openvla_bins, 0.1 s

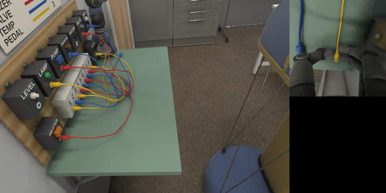R -253 -253 1209, 2 67 74, -100 6 -3, 9, tips 0 -19 158, 15 10 160, -15 15 160. Base. Camera 1410, -9 -73 -67

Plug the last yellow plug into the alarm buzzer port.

128 128 128 128 128 128 13 128 128 128 128 127 128 128 128 128 128 128 128
